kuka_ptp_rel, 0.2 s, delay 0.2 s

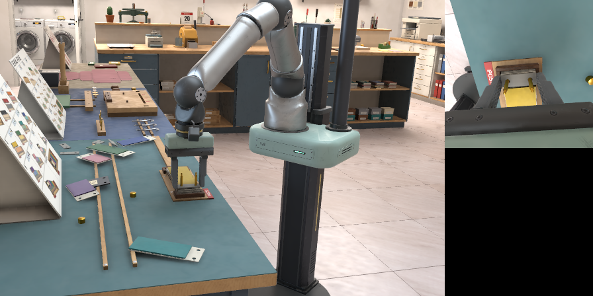R joints -22 48 -24 83 22 53 121, 640 77 39, 1 0 -100, 79 -62 0, 55. Torso joints 530. Camera 1545 837 471, -78 -57 -28, -60 80 4

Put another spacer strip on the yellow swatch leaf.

PTP_REL {A1 0.15, A2 -0.10, A3 0.12, A4 0.15, A5 0.13, A6 -0.11, A7 -0.17}
GRIP(65.5)
